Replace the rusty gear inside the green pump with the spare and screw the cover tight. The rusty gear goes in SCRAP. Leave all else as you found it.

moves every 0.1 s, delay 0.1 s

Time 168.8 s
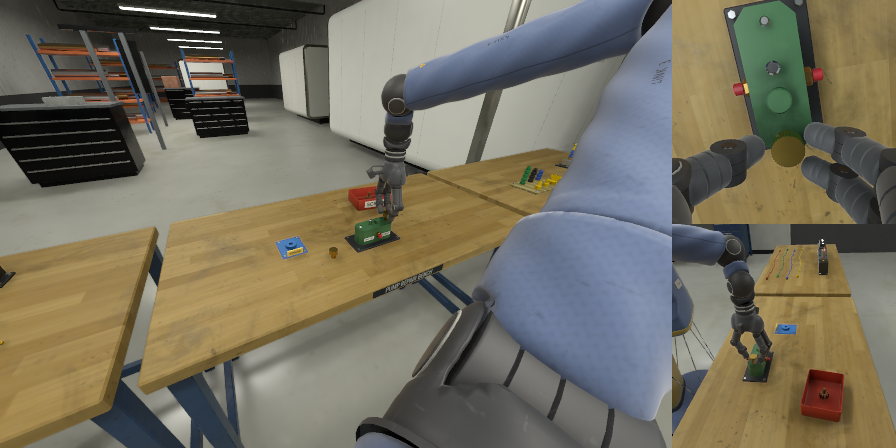C531 R543594425500600500478500598036t500471676i515529678m485529678e618474351

hold
Ri500499500
R500497499
R500493499
R499488498500498500500
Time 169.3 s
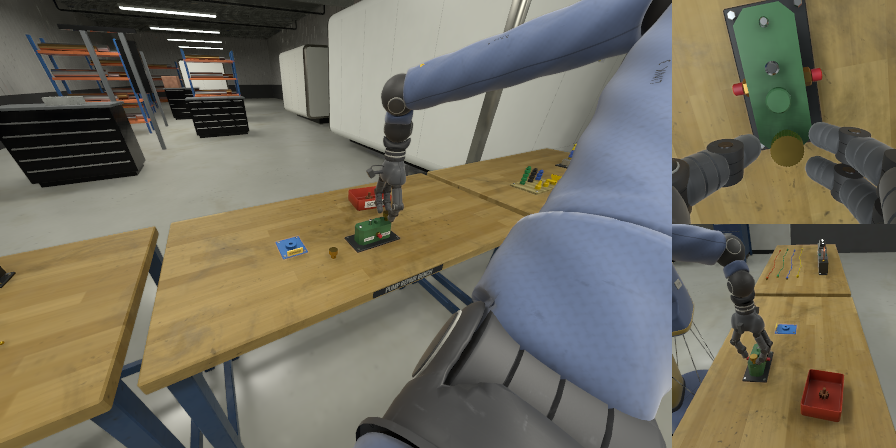C531 R543593425500600500478500598038t500469677i515530678m485530678e618474350

R495482495500486500500
R489479491500472500500
R482482487500461500500e485481493
R478490485500454499500
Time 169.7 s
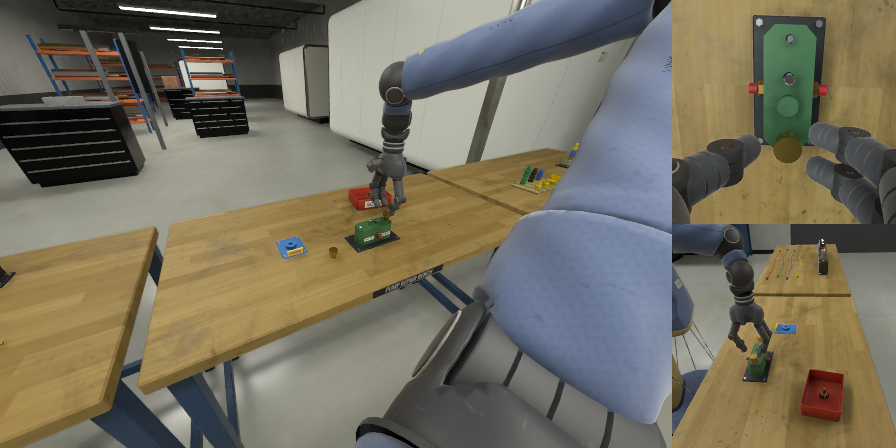C531 R539586422500600500445500583038t500469677i515530678m485530678e614467347

R476494484500451499500
R475497483500451500500
R475498483499451501500e498505508
R476498483499450500500e498506510
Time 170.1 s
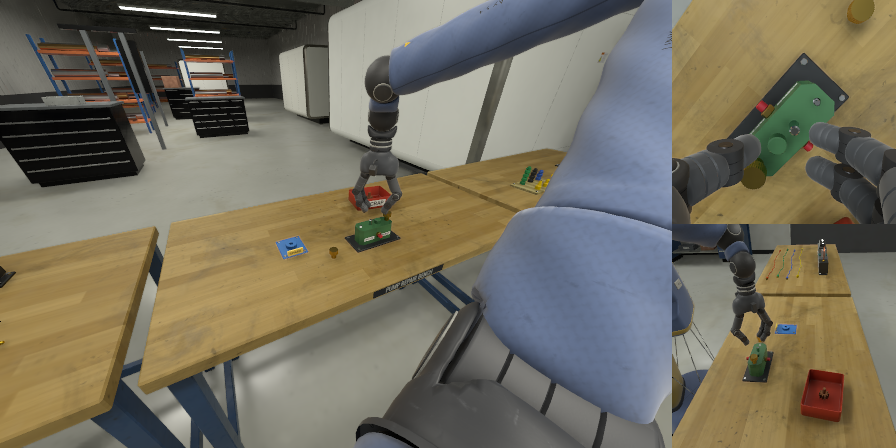C531 R528585416501600500403500525038t500469677i515530678m485530678e609463347

R476499483500450500500e490497506
R474498482500451500500e492500508
R474498482499451500500e496508513
R476499483499450500500
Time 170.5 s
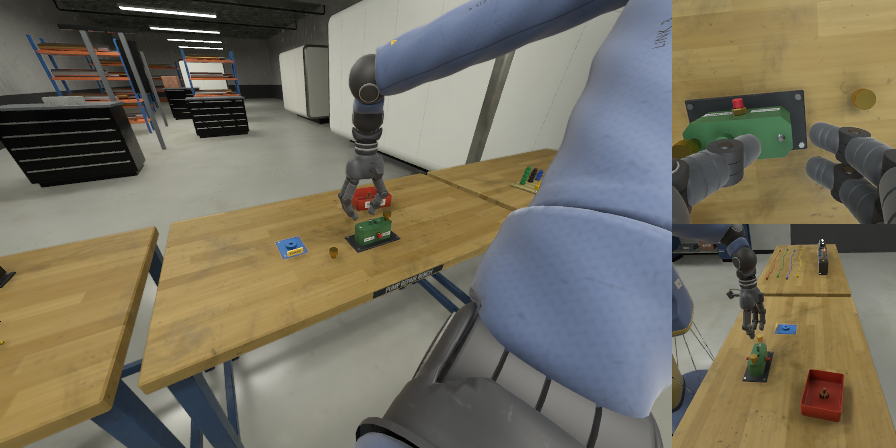C531 R518585409501600500412501452038t500469677i515530678m485530678e605462350

R476499484500450500500
R475500483500451500500e493505512
R474502482499451500500e495510517
R476506484499450500500
